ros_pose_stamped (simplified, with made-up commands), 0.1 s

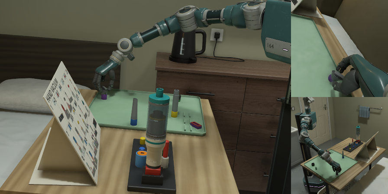R 548 -583 53, 0 0 -100, 100 2 0, 32, tips 15 23 124, 24 69 125, 6 70 125, -10 41 65, -21 39 59. Base. Camera 1276 1102 615, -47 -83 -31, -88 47 7
pose: {position: {x: 0.5476, y: -0.5834, z: 0.0533}, orientation: {x: 0.701, y: 0.713, z: -0.002, w: 0.001}}
gripper: {position: 0.0319}
thumb: {thumb_x: 0.0151, thumb_y: 0.0226, thumb_z: 0.1245}
index: {index_x: 0.0235, index_y: 0.0694, index_z: 0.1253}
middle: {middle_x: 0.0062, middle_y: 0.0695, middle_z: 0.1254}
ring: {ring_x: -0.0102, ring_y: 0.0407, ring_z: 0.0653}
little: {little_x: -0.0212, little_y: 0.0387, little_z: 0.0593}
base: {forward: 0.0000, left: 0.0000, turn_left: 0.000}

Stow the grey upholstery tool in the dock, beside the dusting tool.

pose: {position: {x: 0.5483, y: -0.5832, z: 0.0488}, orientation: {x: 0.701, y: 0.713, z: -0.002, w: 0.002}}
gripper: {position: 0.0240}
thumb: {thumb_x: 0.0151, thumb_y: 0.0266, thumb_z: 0.1244}
index: {index_x: 0.0235, index_y: 0.0644, index_z: 0.1253}
middle: {middle_x: 0.0062, middle_y: 0.0645, middle_z: 0.1254}
ring: {ring_x: -0.0102, ring_y: 0.0408, ring_z: 0.0655}
little: {little_x: -0.0209, little_y: 0.0387, little_z: 0.0593}
